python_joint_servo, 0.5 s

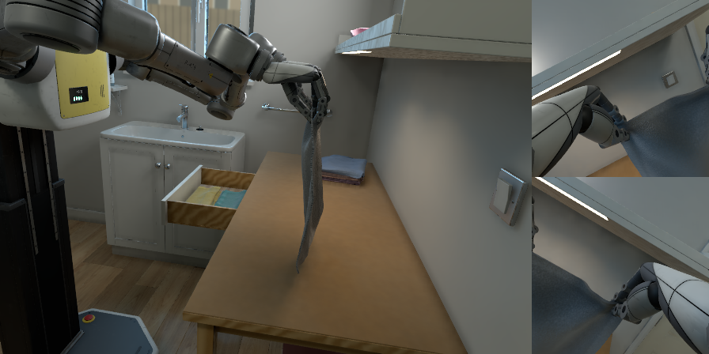R joints 87 59 -89 116 22 -61 103, 740 -110 1237, 46 14 -88, 89 1 47, 0, tips 17 42 135, 26 54 136, 9 54 136, -12 51 132. L joints 54 36 -38 114 16 -80 64, 739 102 1237, 45 -19 -87, -89 0 -46, 0, tips 17 -39 135, 25 -55 136, 8 -53 137, -11 -52 132. Torso joints 835. Base. Camera 735 -912 1363, -11 94 -33, 99 14 8
right.servo_j([1.526, 1.035, -1.554, 2.021, 0.392, -1.072, 1.806])
right.gripper.move(0.000)
right.move_thumb(0.017, 0.042, 0.135)
right.move_index(0.026, 0.054, 0.136)
right.move_middle(0.009, 0.054, 0.136)
right.move_ring(-0.012, 0.051, 0.132)
left.servo_j([0.934, 0.624, -0.667, 1.982, 0.281, -1.398, 1.111])
left.gripper.move(0.000)
left.move_thumb(0.017, -0.039, 0.135)
left.move_index(0.025, -0.055, 0.136)
left.move_middle(0.008, -0.053, 0.137)
left.move_ring(-0.011, -0.052, 0.132)
torso.move(0.835)
base.move(0.000, 0.000, 0.000)

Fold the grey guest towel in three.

right.servo_j([1.450, 0.979, -1.560, 1.872, 0.171, -0.996, 1.869])
right.move_thumb(0.022, 0.078, 0.117)
right.move_index(0.019, 0.033, 0.126)
right.move_middle(0.005, 0.043, 0.129)
left.servo_j([0.894, 0.598, -0.688, 1.848, 0.123, -1.180, 1.107])
left.move_thumb(0.021, -0.078, 0.117)
left.move_index(0.019, -0.034, 0.126)
left.move_middle(0.005, -0.041, 0.130)
left.move_ring(-0.011, -0.053, 0.132)
